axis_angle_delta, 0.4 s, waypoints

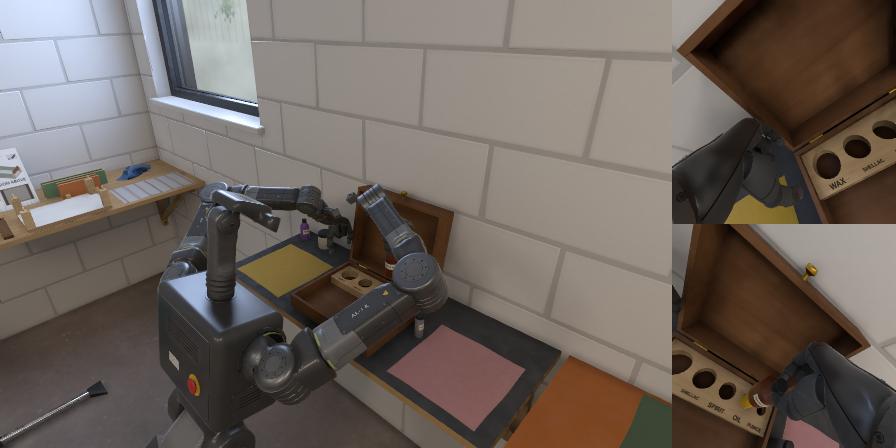R 587 -75 216, 0 0 -100, 100 1 0, 8, tips 15 30 124, 15 62 125, 6 45 62, -10 42 56, -22 41 51. L 583 151 142, 0 -6 -100, -100 -1 0, 45, tips 15 -6 124, 15 -88 125, 7 -44 74, -10 -41 66, -22 -39 59. Base. Camera -272 -759 861, 60 65 -46, 72 -69 -3

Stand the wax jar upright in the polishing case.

right position: -0.2 10.1 -1.0; rotation: 0.78 -0.61 0.09 0.2; gripper: 0.0; thumb: 0.1 1.7 -0.5; index: 0.3 -1.6 -0.6; middle: 0.0 -0.1 0.1; ring: 0.0 0.0 0.0; little: 0.1 -0.1 0.1
left position: 2.0 9.8 0.0; rotation: 0.12 -0.18 0.98 5.0; gripper: 4.5; thumb: 0.0 0.0 0.0; index: 0.0 0.0 0.0; middle: 0.0 0.0 0.0; ring: 0.0 0.0 0.0; little: 0.0 0.0 -0.1
